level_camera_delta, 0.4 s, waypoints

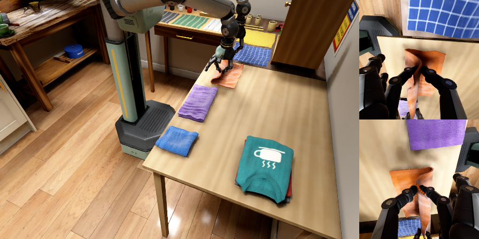R 225 618 1008, 1 99 14, -92 -5 40, 0, tips 0 -12 145, 23 78 145, 0 6 148, -23 77 145. L 318 616 1212, -8 99 -10, 91 4 -41, 0, tips 0 12 145, 23 -78 145, 0 -6 148, -23 -77 145. Base. Camera 1508, 0 70 72, 100 -1 0

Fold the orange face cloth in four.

R528521488506501512499t500525487i500501500m500463475r500500500 L529522488504500512499t500475487i500500500m500538474r500500500 B500499500
